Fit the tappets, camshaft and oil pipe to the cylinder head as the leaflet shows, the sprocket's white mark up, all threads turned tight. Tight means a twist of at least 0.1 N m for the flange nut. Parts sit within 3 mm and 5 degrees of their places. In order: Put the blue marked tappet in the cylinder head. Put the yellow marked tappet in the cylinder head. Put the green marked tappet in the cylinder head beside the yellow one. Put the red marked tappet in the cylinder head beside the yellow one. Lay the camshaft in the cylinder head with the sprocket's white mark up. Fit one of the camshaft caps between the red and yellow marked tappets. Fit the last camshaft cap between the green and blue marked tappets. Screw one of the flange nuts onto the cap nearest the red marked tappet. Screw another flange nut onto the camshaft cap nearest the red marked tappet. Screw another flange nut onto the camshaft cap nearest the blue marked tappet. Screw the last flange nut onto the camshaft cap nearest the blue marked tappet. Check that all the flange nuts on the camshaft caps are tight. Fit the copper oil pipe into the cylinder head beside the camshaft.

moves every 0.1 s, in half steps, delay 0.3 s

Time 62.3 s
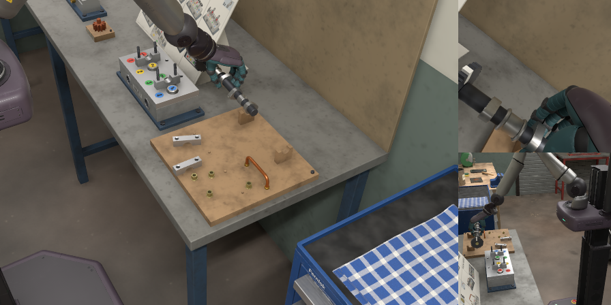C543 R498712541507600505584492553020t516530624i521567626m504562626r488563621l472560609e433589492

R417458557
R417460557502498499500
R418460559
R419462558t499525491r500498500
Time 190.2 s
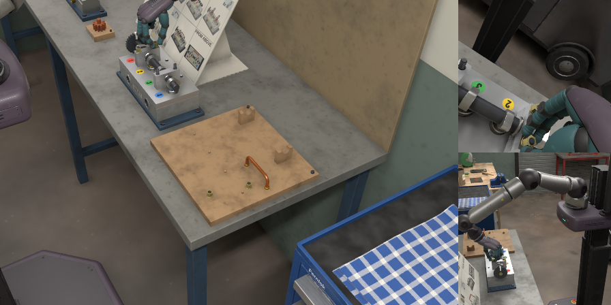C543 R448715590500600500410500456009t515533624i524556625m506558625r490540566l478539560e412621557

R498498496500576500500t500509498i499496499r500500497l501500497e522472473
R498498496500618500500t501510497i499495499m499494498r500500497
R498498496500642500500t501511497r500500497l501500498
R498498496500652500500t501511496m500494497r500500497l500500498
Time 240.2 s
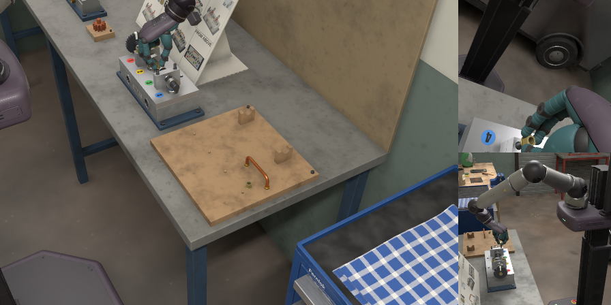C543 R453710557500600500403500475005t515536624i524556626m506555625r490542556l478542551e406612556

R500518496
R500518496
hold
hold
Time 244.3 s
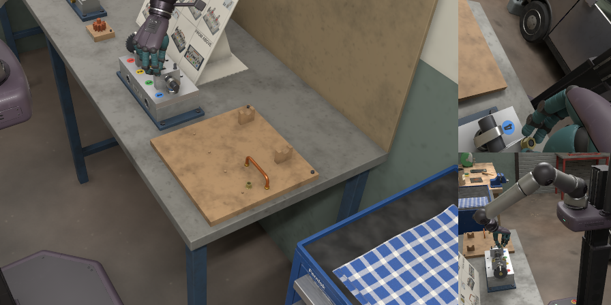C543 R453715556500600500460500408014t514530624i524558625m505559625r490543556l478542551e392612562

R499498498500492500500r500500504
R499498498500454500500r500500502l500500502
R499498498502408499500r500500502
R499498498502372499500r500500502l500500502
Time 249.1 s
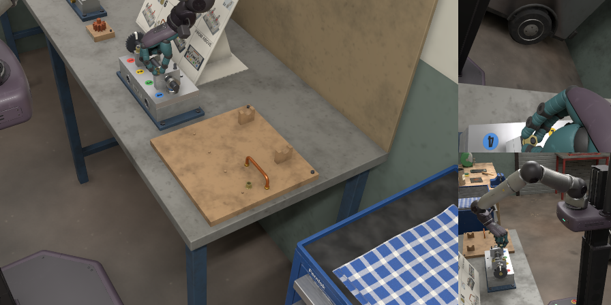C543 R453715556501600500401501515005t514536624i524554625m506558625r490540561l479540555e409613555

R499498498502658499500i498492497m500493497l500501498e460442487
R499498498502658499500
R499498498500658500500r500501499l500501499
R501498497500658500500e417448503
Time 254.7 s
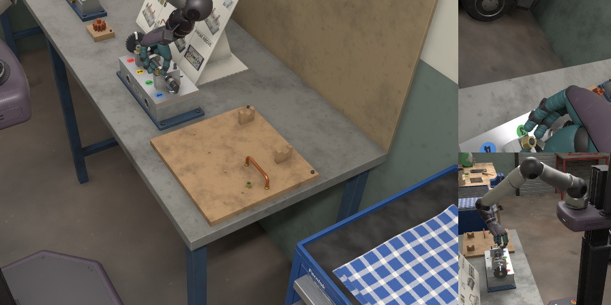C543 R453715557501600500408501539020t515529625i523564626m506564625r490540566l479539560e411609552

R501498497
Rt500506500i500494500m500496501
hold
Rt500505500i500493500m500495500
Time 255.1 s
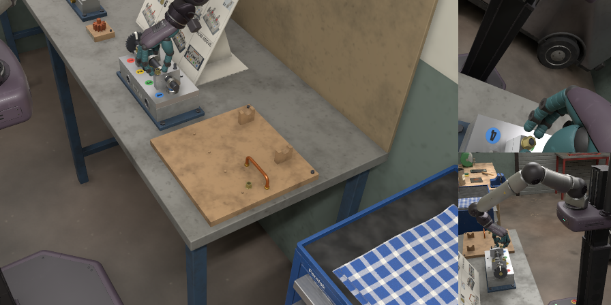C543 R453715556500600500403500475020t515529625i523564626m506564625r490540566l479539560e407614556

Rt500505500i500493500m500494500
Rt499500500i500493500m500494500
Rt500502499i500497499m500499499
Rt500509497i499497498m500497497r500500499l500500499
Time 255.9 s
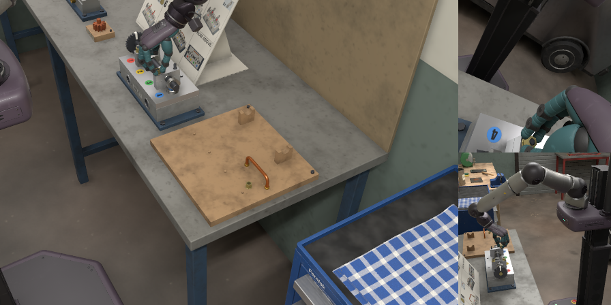C543 R453715556500600500405500470006t515535624i524554625m506558625r490540565l479539559e407614557

R498498496500628500500t501513496i498495498l501501498
R498498496501648502500t502515495m499493496r500500497l500501498
R499498498501654502500t502516494i498494497m499492496l500500498
R499498498503658501500t503517494r500501497l500500498
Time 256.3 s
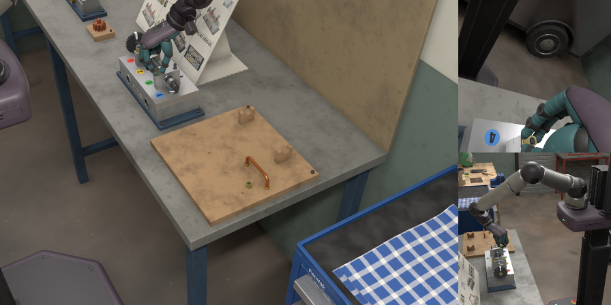C543 R453715556501600500401501487005t515536624i524554625m506558625r490540561l479539556e408613555

R499496498502658499500l500501498
R499496498502658499500i499493498r500501498l500501498
R500496500500658500500e446442491
R502496499500658500500
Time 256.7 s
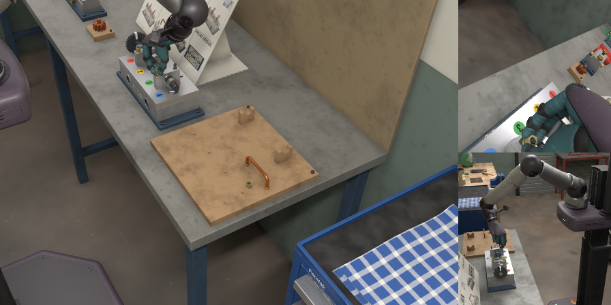C543 R453715556500600500421500561004t515536624i523554625m506558625r490540558l479540553e411607550

R501496497500658500500t501516494m500492496r500502499l500501499
R501496497502658499500e404454510
R501496497502658499500
R500498496500658500500e378478525
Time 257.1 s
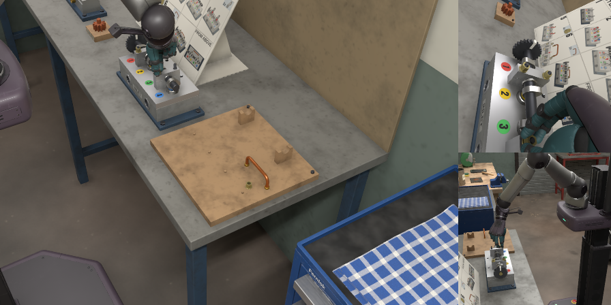C543 R453715556500600500491500600004t516536624i524554625m506557625r490541557l478541551e404598548

R500496496499658498500
R500496496499658498500
R500496496499658498500
R500496496500658500500
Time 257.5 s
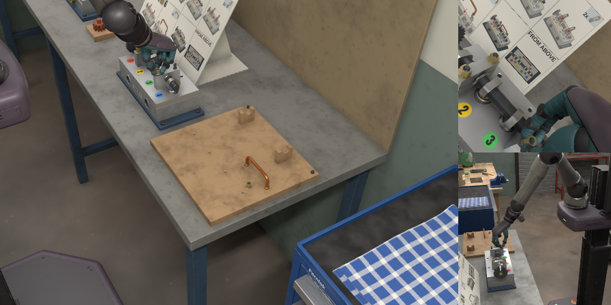C543 R453715557499600500575500566004t516536624i524553625m506557625r490543556l478542551e390592550

R500496496500658500500e450540534
R499496494500658500500
R499496494499658498500
R499496494497658499500
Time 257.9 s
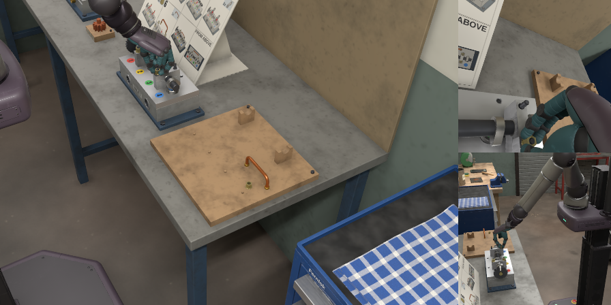C543 R453715557500600500599500490004t516535624i524553625m506556625r490543556l478542551e373593554

R498496496498658501500e560568535
R500496496498658501500
R500496496499658503500
R499496494499650503500t502513496i499496499m499495498
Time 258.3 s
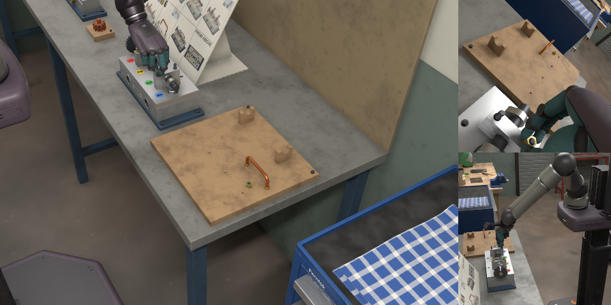C543 R453715557501600501559500419004t515535624i524553625m506556625r490543556l478542551e371601560

R497496495499614503500t501505499i500499500m500498499
R497496495499572503500t500499500i500501500m500501500
Rt500497500i500503500m501503500
Rt500496500i500505500m500506500
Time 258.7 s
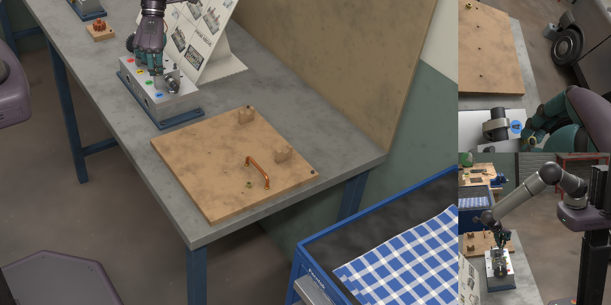C543 R454715557501600501481501402005t515535624i524553625m506557625r490543556l478542551e385611563

Rt500495499i500511499m500506500r500498504l501498504
R502500499r500499504l500499503
R504500498500500500500t500499500i499506500m500502500r500498507l501498506
Rt500501500l500499503
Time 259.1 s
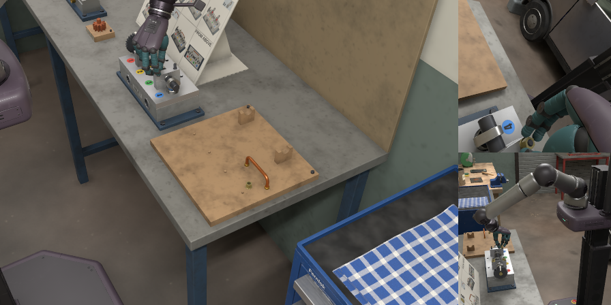C543 R453715556500600500460500408014t515530625i524557625m506561625r490543556l478542551e391613563

R501498497500492500500i500500501r499500503l500500503
R500498496500454500500t500501500r500500502l500500502
R498498496500410500500r500500502
R499498498500372500500
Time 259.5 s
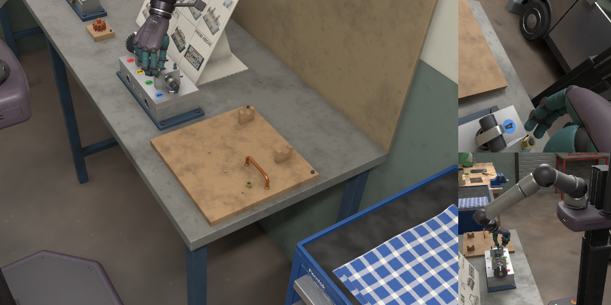C543 R453715556500600500460500408021t515528624i523565625m506564625r490540563l478540557e392614563

R497498499500352500500r500500501l501500501
R499498498499344498500
R499498498499342498500
R497498499499340498500
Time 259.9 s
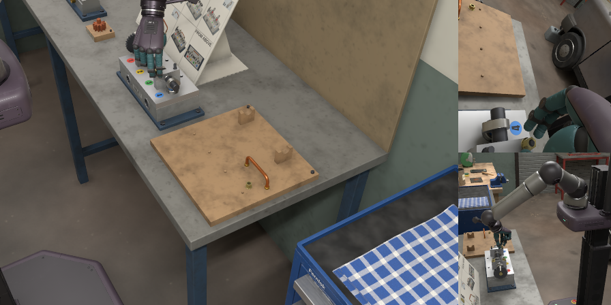C543 R454715556500600501503501400020t515529624i524565625m506564625r490541565l478540558e385610563

R496498500500340500500
R496498500500340500500
R495498498500340500500
R495498498500340500500e556462465
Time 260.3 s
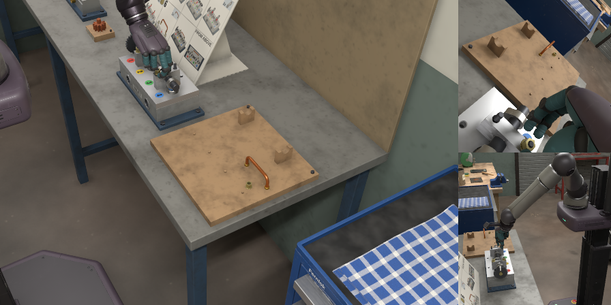C543 R454715556500600500575500434020t515529624i524565625m506564625r490541566l479540559e372601560

R493498499502340499500
R491498500503340501500
R490500498503340501500
R492498497503342501500e623510468
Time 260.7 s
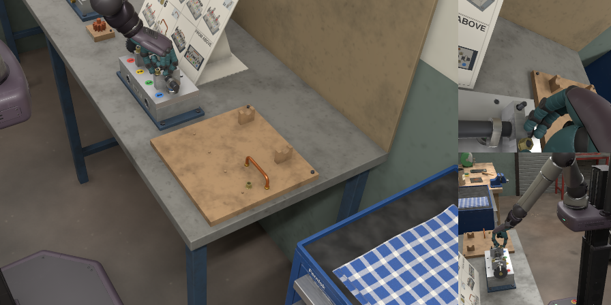C543 R454715556500600499600500501020t515529624i524565625m506564625r490541566l479540559e374593554

R494498496503342501500
R495498494502342504500e606540483
R496498491502340504500e596550490
R496498488499340503500e582558499
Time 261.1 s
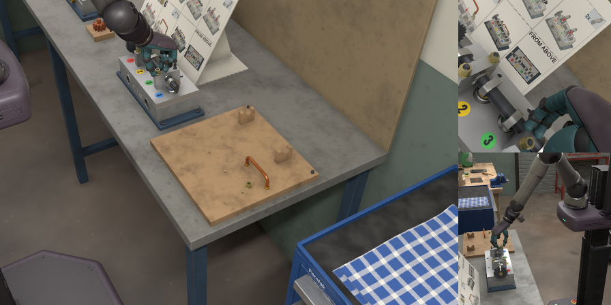C543 R454715557501600499566500575020t515529624i524565625m506564625r490541566l479540559e390591549

R498498487499342503500e570562506
R499498489499342503500e555564513
R502500490499342503500
R501500493499342503500
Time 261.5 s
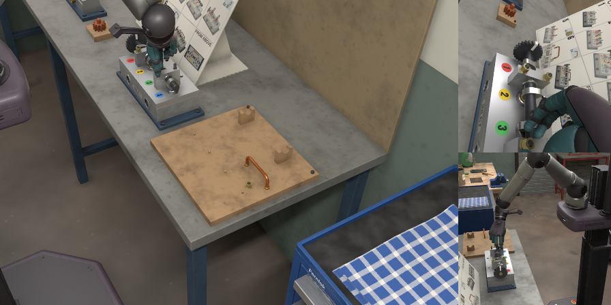C543 R453715557501600500478501598020t515529624i524565625m506564625r490541566l479540559e404597548

R502500495499342503500
R500498496499342503500
R501498497498350501500
R501496497500390500500
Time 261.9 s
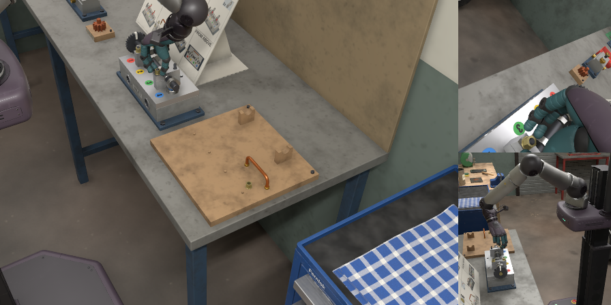C543 R453715557501600500413501550020t515529624i524565625m506564625r490541566l479540559e411606550

R501498497500434500500
hold
Rt500505500i500495500m500496500
hold
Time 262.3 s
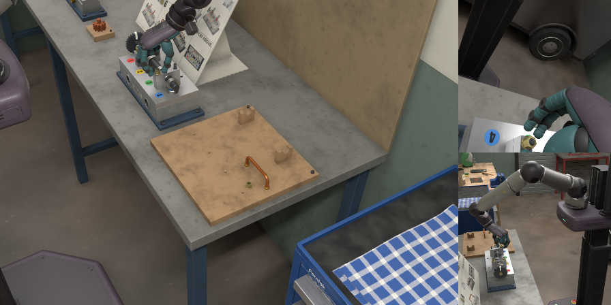C543 R453715557500600500402500479020t515529624i524565625m506564625r490541566l479540559e409613555

Ri500494500m500496500
Rt500504500i500494500m500495500
Rt500504500i500494500
Rt500499500i500494500m500498500
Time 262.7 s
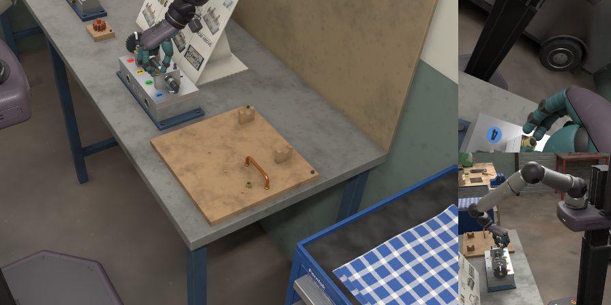C543 R453715556500600500404500472012t515533624i524560626m506561625r490541566l479540559e408613556

Rt500503499i499498499
Rt501510497i498497498m500495498r500500499l500500499
Rt501514496i498496498m499494497r500500497l500500497
hold
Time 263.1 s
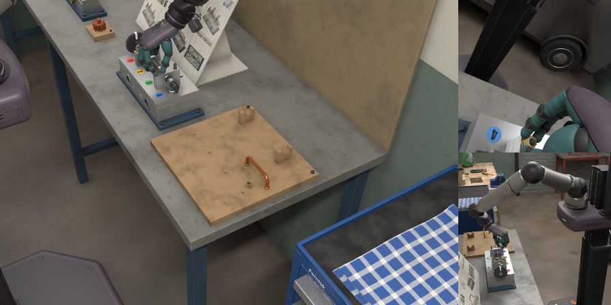C543 R453715556500600500404500472008t515533625i524554626m506558626r490541566l479540559e408613556

R499498498500508500500i499495498m499494497r500500497l501500498
R499498498500546500500r500500497l501501498
R499498498500592500500l500500498
R499498498500628500500r500500497l500500498
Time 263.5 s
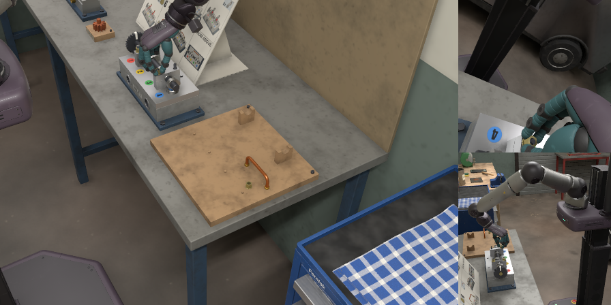C543 R453715556500600500404500472005t515535624i523554625m506558625r490541563l479540556e408613556

R499498498501646502500
R499498498503654501500r500501497l500501498
R499498498503656501500l500501498
R499498498502656499500
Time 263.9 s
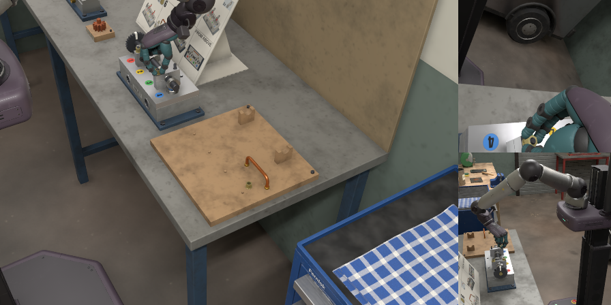C543 R453715556501600499401501516005t514536624i523554625m505557625r490540560l479540554e411612553

R499498498500656500500t502513496i499494498m500493497r499501499l500501499
R499498498500656500500t502514495i499493498r499501499l500501499e446442491
R501498497500656500500t502516494i498492497m500492496
R501498497502658499500i498493497r500501499e418450505
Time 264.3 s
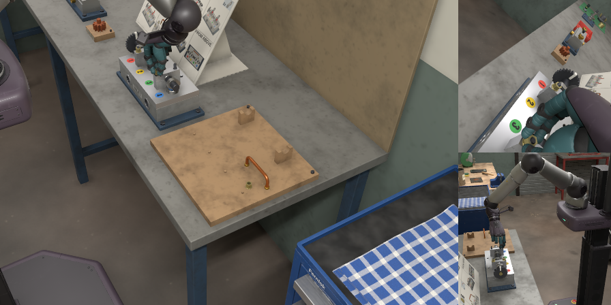C543 R453715556500600500436500577004t514536624i524554625m505557625r490541557l479541552e411604548

R501498497502658499500
R501496497500658500500e391466519
R502496495500656500500
R502496495499656498500
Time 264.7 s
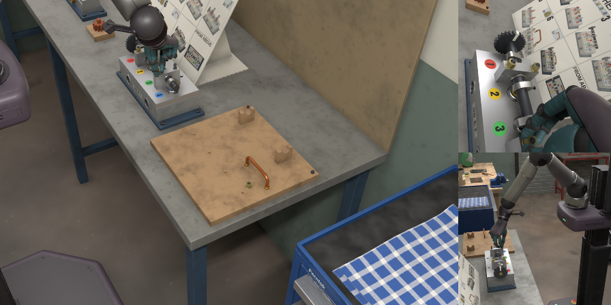C543 R453715557500600500523500597004t515536624i524553625m506556625r490542556l478542551e402595547

R502496495499656498500
R502496495499658498500
R500496496500658500500
R500496496500658500500e437548540
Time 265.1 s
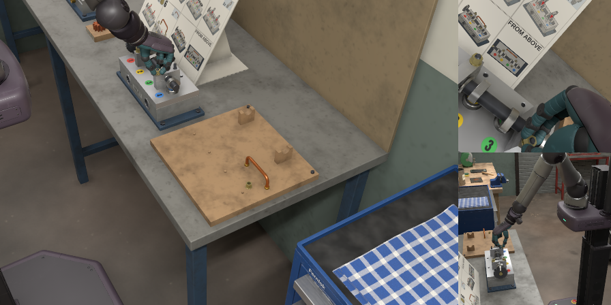C543 R453716557500600500587500549004t515536624i524553625m506556625r490543556l478542551e386591550

R500496496499658498500
R500496496499656498500
R498496496497656499500e533568539
R498496496498656501500
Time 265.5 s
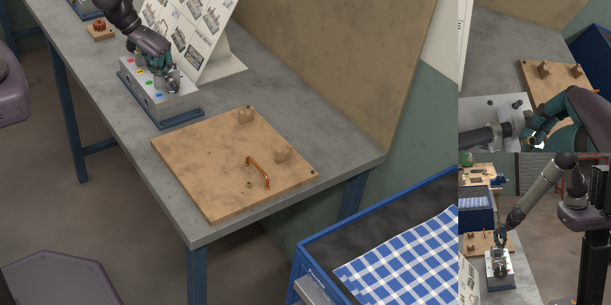C543 R453716557499600501595501468004t515535624i524553625m506555625r490543556l478542551e371595556

R500498496498656501500
R500498496498656501500
R500496496498648501500t500513496i499496499m500495498
R500496496499614503500t500504499i499499500m500498500
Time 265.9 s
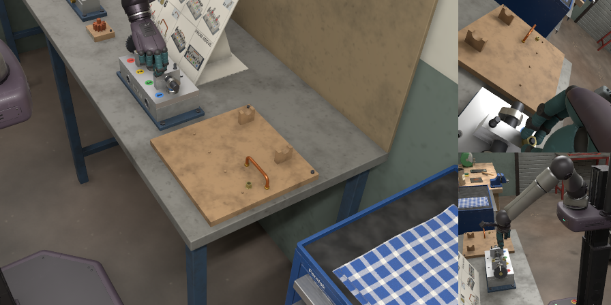C543 R453716557500600501541501409004t515535624i524553625m506556625r490543556l478542551e373604562

R500496496499572503500t500499500i500501500m500501500
Rt501497500i500503500m500503500
Rt501496500i500505500m500506500
R501500497500504500500t501495500i501510500m500507500r500500503l501498502
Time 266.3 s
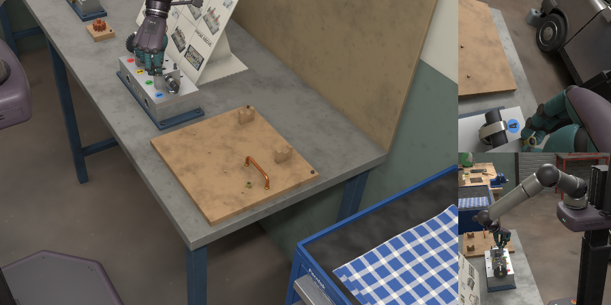C543 R453715557501600501469501405005t514534624i524553625m506556625r490543556l478542551e387613564

Ri500508500r500499504l501497503
Rt500499500r500498507l500499504
Rt500501500r500499504l500499503
Rm501501500r500501503
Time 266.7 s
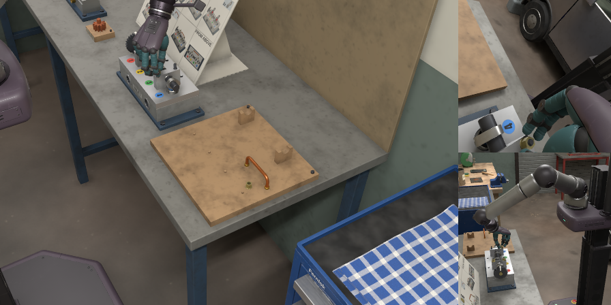C543 R453715556500600500460500408018t515529625i525561625m506562625r490542558l479541552e391614563

R499498498r500500502l500500502
R499498498500474500500t500502500r500500502l500500502
R499498498500430500500
R499498498500388500500t500501500r500499501l501500502
R498498496500360500500r500499501
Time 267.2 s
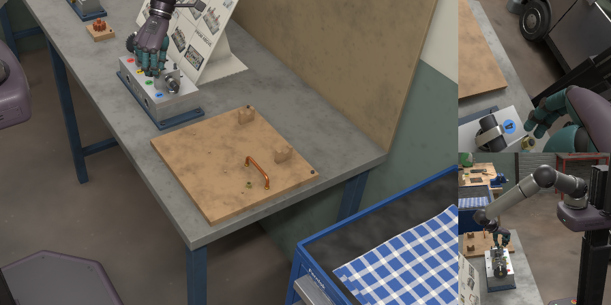C543 R453715556500600500460500408021t515528625i524564625m506564625r490542563l478539556e391614563

R499498498500348500500r500499501l501500502
R499498498499342498500l500500501
R499498498499340498500
R497498499499340498500
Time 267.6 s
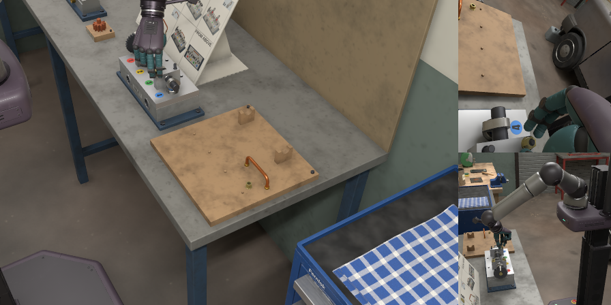C543 R453716556500600501493501400019t515530625i524564625m507564625r490541565l479539558e382610564

R495498498499340498500
R495498498500340500500
R495500498500340500500
R495498498500340500500e582460459
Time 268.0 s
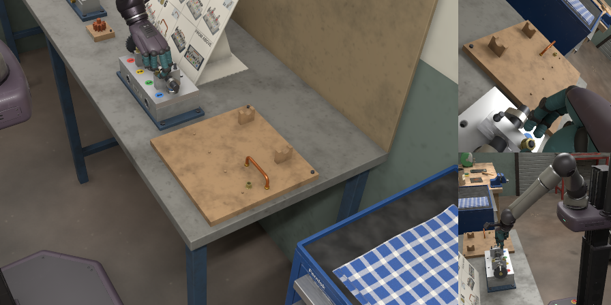C543 R454715556500600501568500427020t515530625i524564625m507564625r490540566l479539560e370601560

R493498499502340499500
R491498500503340501500e618486459
R490498498503340501500e626500462
R492498497503340501500e622516466
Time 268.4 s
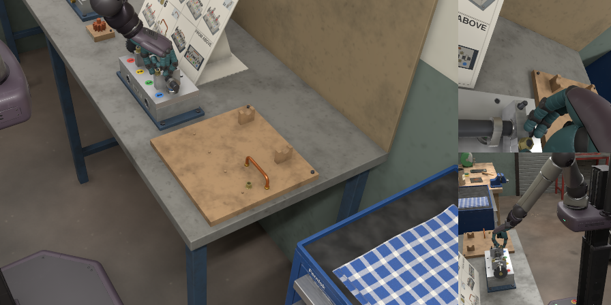C543 R454715556500600499599500512020t515529625i524564625m507564625r490540566l479539560e376592553

R493500495502340504500
R494500492502342504500
R497500490500342504500e589552494
R496498488501342502500e573560504
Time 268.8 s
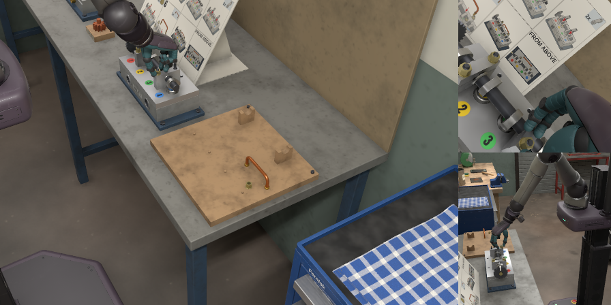C543 R454715557501600499558500582020t515529625i524564625m507564625r490540566l479539560e393591548

R499498489499340503500
R499498489499340503500
R500500491499342503500
R501500493499342503500
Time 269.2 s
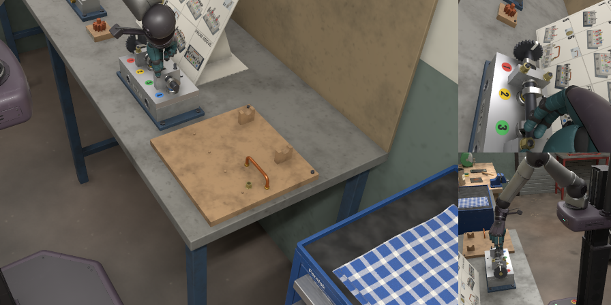C543 R453715557501600500479500598020t515529625i524564625m507564625r490540566l479539560e407598546

R502500495498342501500
R502498495498342501500
R501498497498368501500
R501498497498412501500
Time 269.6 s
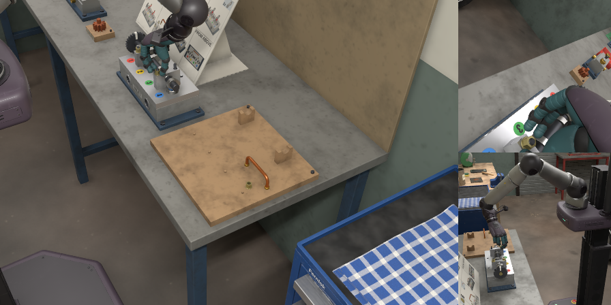C543 R453715557501600500413500549020t515529625i524564625m507564625r490540566l479539560e412607549

R501498497
R501498497
Rt500506500i500496500m500495500
hold
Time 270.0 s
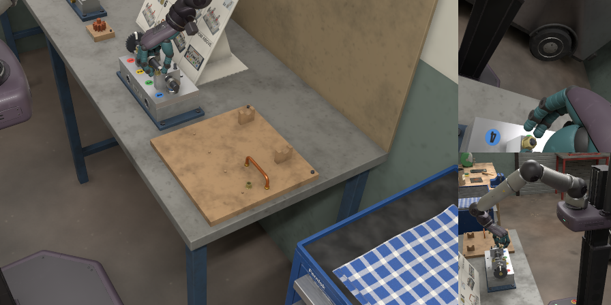C543 R453715556500600500402500478020t515530625i524564625m507564625r490540566l479539560e409612554

Rt500506500i500495500m500495500
Rt500506500i500495500m500495500
Rt500501499i500495500m500497500
Rt500500499i500495500m499500500
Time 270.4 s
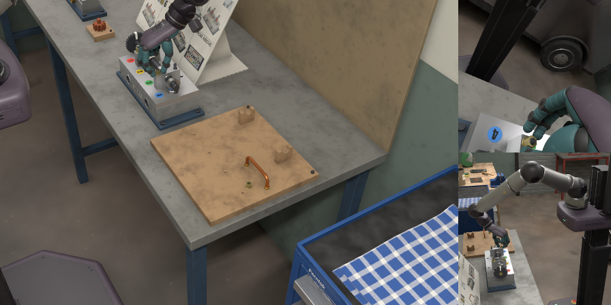C543 R453715556500600500404500471012t515534625i524561625m507561625r490540566l479539560e409613555

Ri500495500
Ri499495500
Rt500507498i499498499m500496498
Rt501512496i498496497m500493497r500500497l501500497
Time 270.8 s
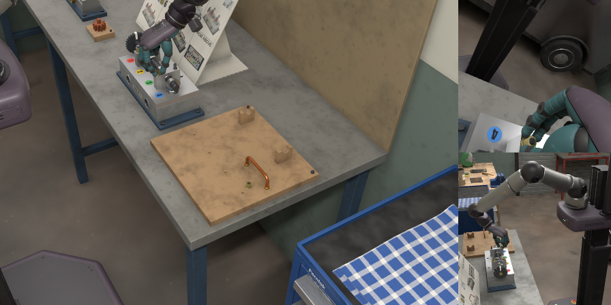C543 R453715556500600499404500471008t515534625i524556625m507559626r490540566l479539560e409613555

R499498498503524501500t501509497i499498498m500495498
R498498496502568499500t501510497i499497498r500500497
R498498496502610499500t501511497i499495498m500495498r500500497l501500497
R498498496500638500500t501513496m500494498r500500497
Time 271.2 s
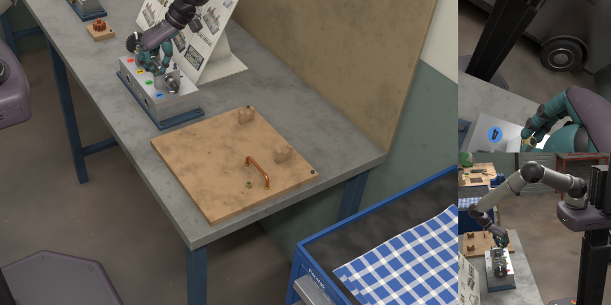C543 R453715556500600499404500471005t515535624i524554625m506558625r490540565l479539559e409613555

R499498498501650502500r500500497l500500498
R499498498501656502500t502514495i498494498m500493497r500500497l500500498
R499498498503656501500t502516495l500501498
R499498498502656499500t502514496r500501498l500501498
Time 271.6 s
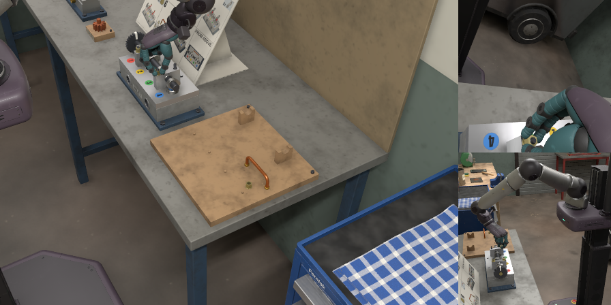C543 R453716556501600500401501515004t515536624i524554625m506557625r490540561l479539555e412610552

R499498498502656499500t502516495e455442486
R502498499500656500500t503517494i498493497m499491496l500501499
R501498497500656500500m499492496r499501499
R501498497500656500500l500501499
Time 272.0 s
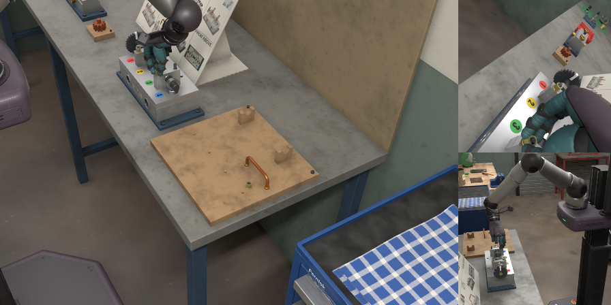C543 R453716556500600500435500576004t515536624i524554625m506557625r491540558l479540553e411602547

R503498496500656500500i499494498r499501499l500501499e402460515
R502498495500656500500
R502498495500656500500
R502498495499656498500t501517494m500493497r500502499
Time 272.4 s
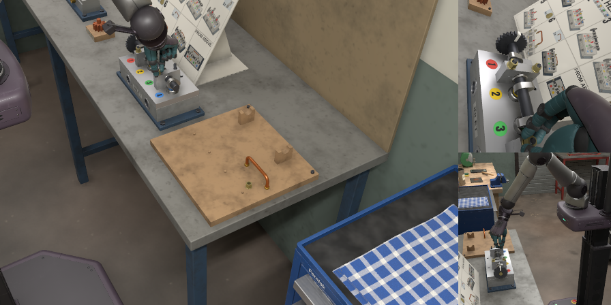C543 R453716557500600500522500598004t515536624i523553625m506557625r490541557l478541551e402594546

R502498495499656498500
R503498492500658500500
R500498496500658500500e408550548
R500500496500656500500
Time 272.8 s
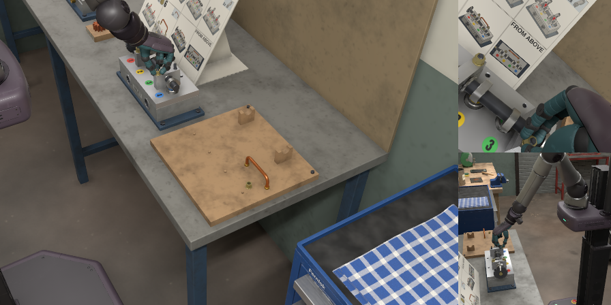C543 R453716557500600500580500560004t515536624i525553625m506557625r490542556l478542551e385590550

R500500496499656498500
R500500496497656499500
R498498496498648501500
R498498496498634501500
